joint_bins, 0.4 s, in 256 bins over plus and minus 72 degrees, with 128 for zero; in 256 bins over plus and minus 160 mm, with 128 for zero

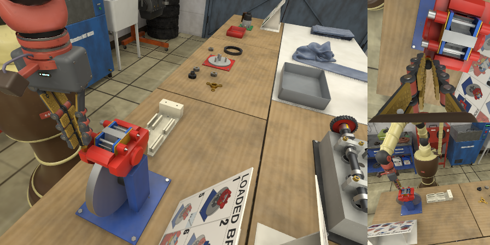R joints 2 20 33 62 0 64 -131, 711 -18 297, 0 0 -100, 78 63 0, 10. Torso joints 255. Base. Camera 1060 -91 605, -51 56 -65, 69 72 7

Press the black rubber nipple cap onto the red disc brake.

128 129 129 128 128 126 128 0 128 128 128 128
